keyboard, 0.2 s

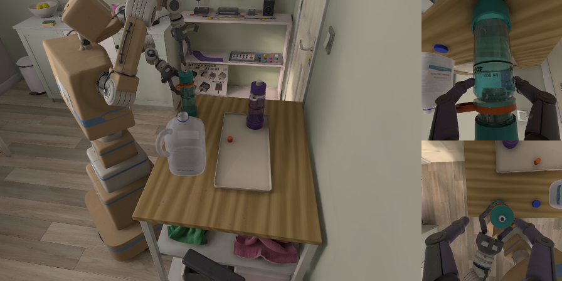R -121 547 1205, 18 98 2, -20 5 -98, 84, tips 0 -50 146, 0 50 146. L -139 702 1181, 70 55 -45, 55 -1 84, 65, tips 0 45 146, 0 -37 146. Base. Camera 847, -2 66 75, 100 3 0

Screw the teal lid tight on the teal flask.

R> a1 f4 s2 k4 q23 j1 x1 L> x15
